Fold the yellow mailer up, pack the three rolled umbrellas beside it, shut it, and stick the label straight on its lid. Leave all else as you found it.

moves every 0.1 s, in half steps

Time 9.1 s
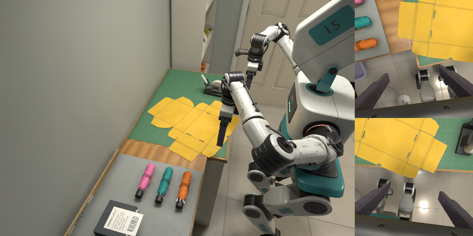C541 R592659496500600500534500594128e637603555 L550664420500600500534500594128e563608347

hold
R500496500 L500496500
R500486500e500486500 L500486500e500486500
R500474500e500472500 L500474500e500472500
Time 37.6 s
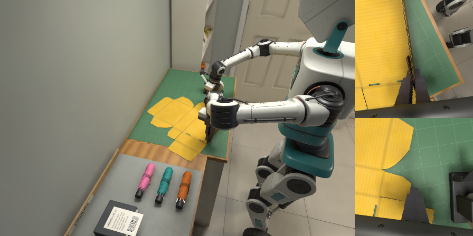C541 R546708534482598513554499584000e624624554 L542705450500600500582500443007e536604382

R496498493513512522500
R496498491505520520500
R496498491491514518500
R497498490476504519500
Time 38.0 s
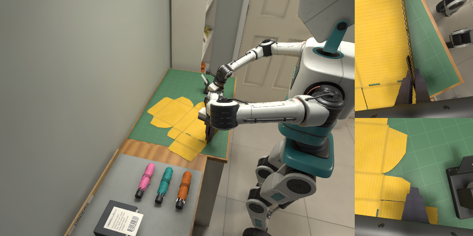C541 R546707533469594517562507578000e629626557 L542705450500600500582500443007e536604382

R496496488468500520500
R495494489470500520500
R494486487481498512500
R492476484491498504500
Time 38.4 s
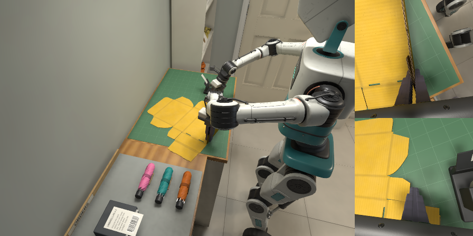C541 R546705533458591502561526575000e640627562 L542705450500600500582500443007e536604382

R488470479
R485470474
R480472468
R474476461497498499500
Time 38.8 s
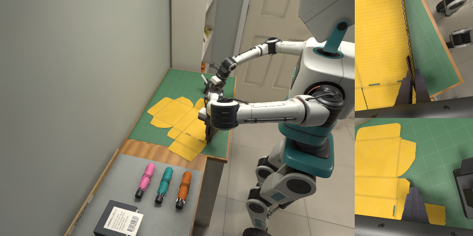C541 R543698528458591500560527575000e638625562 L542705450500600500582500443007e536604382

R470480457495494494500 L499522498
R465482457491492487500e445484476
R462492454490492485500
R463502452491490487500
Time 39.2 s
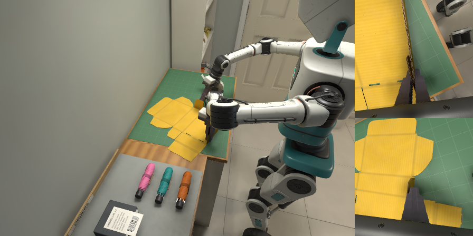C541 R535695518467594493558526577000e626623556 L542705450500600500582500443007e536604382

R465516453491490487500
R467528456492492488500
R471536463
R478538473
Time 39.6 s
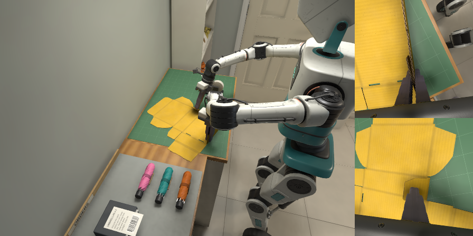C541 R529701509474596487556526578000e616625547 L542705450500600500582500443007e536604382

R486534485500500500500
R492526493
R496516497
R497510499
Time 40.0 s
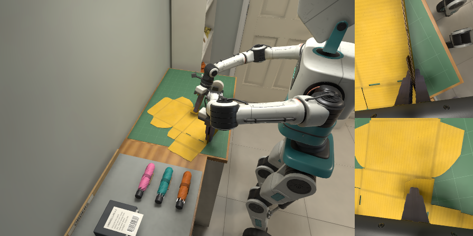C541 R528705507474596487556526578000e614628544 L542705450500600500582500443007e536604382

hold
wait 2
R498502501500500500540
R498502501500500500540
R498502501500500500540
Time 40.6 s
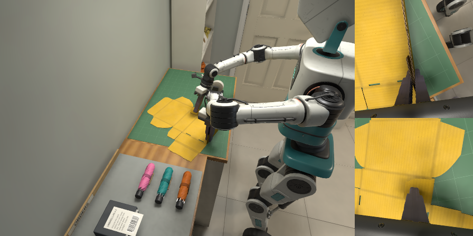C541 R528705507474596487556526579004e614628543 L542705450500600500582500443007e536604382

R498502501500500500540
R498504501499500498530
hold
hold
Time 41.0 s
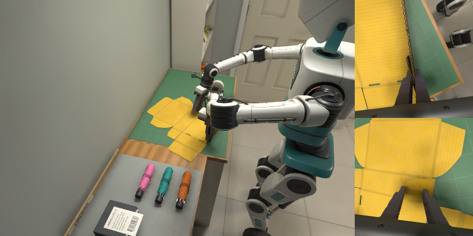C541 R528705507474596487556526578044e614628543 L542705450500600500582500443007e536604382

hold
R496496502503500496500
R490480498507500492500
R487464502510500488500
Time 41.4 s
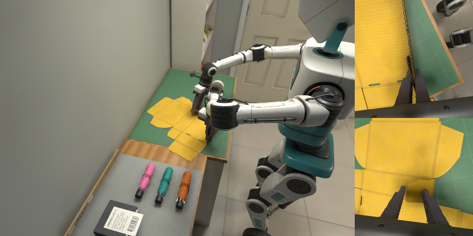C541 R527702507478597490557521579045e611626542 L542705450500600500582500443007e536604382

R495456512512498483500
R507460528513498480500
R517474543513500480500e480468487
R522492549511500481500e490478494
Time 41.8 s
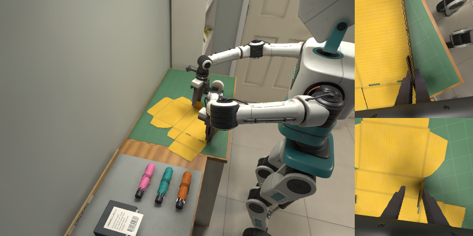C541 R529694514492600499559505581045e606619537 L542705450500600500582500443007e536604382

R523508542506500486500e498492501
R518514527504500491500
hold
hold
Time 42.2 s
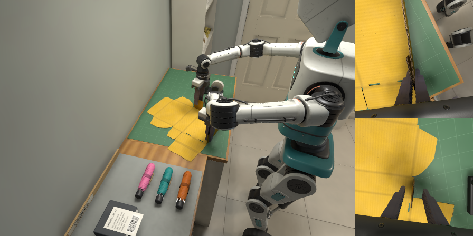C541 R532695519497600502558500581045e605618538 L542705450500600500582500443007e536604382

hold
R498502501
R498502501500500500493
hold
hold
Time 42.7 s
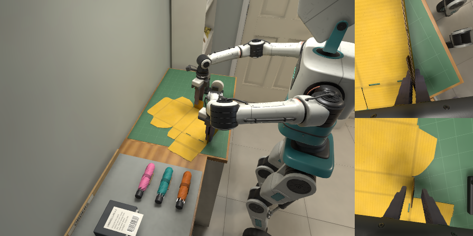C541 R532695519497600502558500581038e606618538 L542705450500600500582500443007e536604382

R496502502500500500493
hold
R498502501500500500493
hold
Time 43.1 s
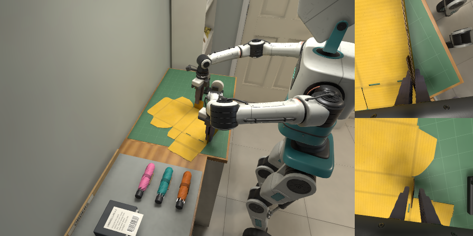C541 R532695519497600502558500581025e606618538 L542705450500600500582500443007e536604382

R498504501499500498493
hold
R498502501500500500493
hold
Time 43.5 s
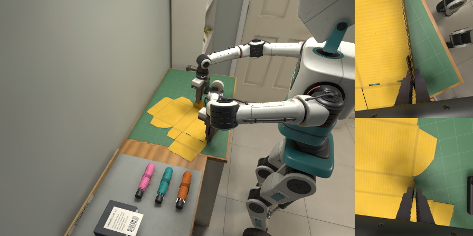C541 R532695519497600502558500581011e606618538 L542705450500600500582500443007e536604382

R498502501500500500496
hold
R498502501500500500497
hold
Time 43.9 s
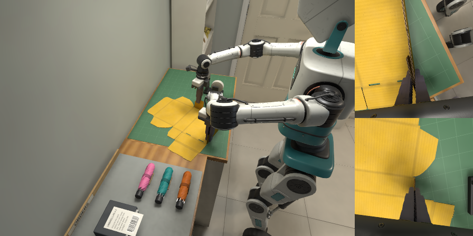C541 R532695518497600502558500581002e606618538 L542705450500600501582500442007e536604382

hold
R500500500
R505494493502498499500
R514488484502498499504
R528486475500498500500
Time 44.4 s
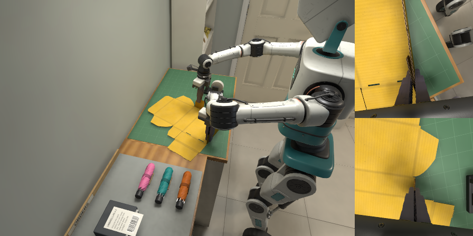C541 R534694518496600504559499581002e607618540 L542705450500600501581500442007e536604382

R539488463497496499500
R547494454495494498500
R547504450493494499504
R547516450493494499500
